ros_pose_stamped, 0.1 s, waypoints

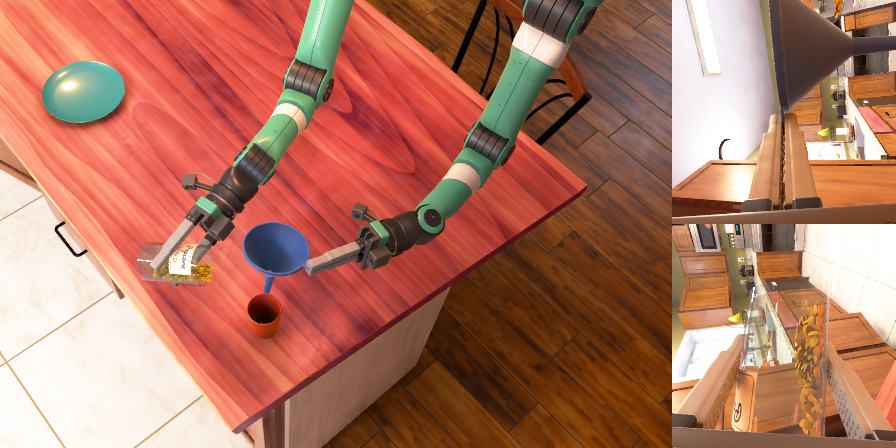R 643 -204 216, 96 -15 -24, -21 18 -96, 68. L 533 24 268, 83 -50 23, 25 -4 -97, 1. Base. Camera 1049 264 1355, -48 -19 -86, -47 88 6
right_pose: {position: {x: 0.6427, y: -0.2039, z: 0.2162}, orientation: {x: -0.467, y: 0.632, z: -0.440, w: 0.434}}
right_gripper: {position: 0.0678}
left_pose: {position: {x: 0.5332, y: 0.0236, z: 0.2680}, orientation: {x: -0.278, y: 0.554, z: -0.664, w: 0.417}}
left_gripper: {position: 0.0013}
base: {forward: 0.0000, left: 0.0000, turn_left: 0.000}

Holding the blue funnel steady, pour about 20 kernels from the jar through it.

right_pose: {position: {x: 0.6432, y: -0.2037, z: 0.2163}, orientation: {x: -0.469, y: 0.631, z: -0.442, w: 0.432}}
right_gripper: {position: 0.0581}
left_pose: {position: {x: 0.5596, y: 0.0196, z: 0.2007}, orientation: {x: -0.327, y: 0.595, z: -0.633, w: 0.373}}
left_gripper: {position: 0.0000}
base: {forward: 0.0000, left: 0.0002, turn_left: 0.000}
